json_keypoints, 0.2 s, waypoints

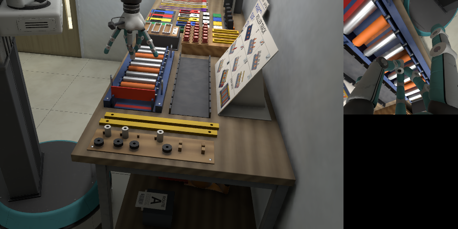R 413 -106 938, 0 -1 -100, 32 95 -1, 14, tips 0 -14 146, 94 -30 144, 8 12 146, -10 13 146, -96 -32 142. Base. Camera 221 -1242 1425, 26 78 -56, 96 -27 6
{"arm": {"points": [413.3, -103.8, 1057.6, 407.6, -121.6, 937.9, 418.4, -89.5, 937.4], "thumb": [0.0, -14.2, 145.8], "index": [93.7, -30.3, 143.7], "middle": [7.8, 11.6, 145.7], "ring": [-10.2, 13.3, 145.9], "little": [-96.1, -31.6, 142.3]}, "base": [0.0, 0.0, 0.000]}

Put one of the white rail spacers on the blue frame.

{"arm": {"points": [422.3, -48.5, 1057.6, 418.7, -58.2, 937.6, 425.0, -38.8, 937.5], "thumb": [0.0, -2.8, 139.2], "index": [93.9, -30.6, 143.5], "middle": [4.2, 6.1, 142.5], "ring": [-4.9, 3.6, 140.1], "little": [-95.8, -31.4, 142.5]}, "base": [0.1, 0.2, 0.000]}
